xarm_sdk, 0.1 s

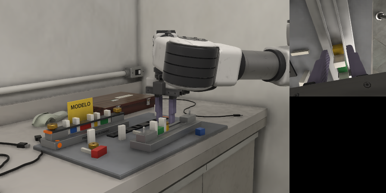R 611 114 76, 1 0 -100, -98 -18 -1, 32. Camera -52 834 317, 71 -68 -18, -69 -72 -2
arm.set_servo_cartesian([610.5, 114.0, 76.3, -179.3, 0.0, -79.6])
arm.set_gripper_position(247)

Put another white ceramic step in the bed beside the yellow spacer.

arm.set_servo_cartesian([613.0, 116.3, 102.4, -179.3, -0.1, -77.6])
arm.set_gripper_position(270)
